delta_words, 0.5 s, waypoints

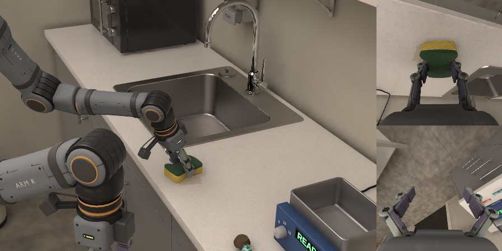R -125 630 671, 0 100 0, 35 0 94, 106. L -12 838 1350, 29 93 22, -62 0 78, 46. Camera 1772, 0 46 89, 100 0 0

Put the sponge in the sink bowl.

R right 2 down 1 near 2 tipaway 0 open 1 L right 35 down 3 near 45 tipaway 0 close 2
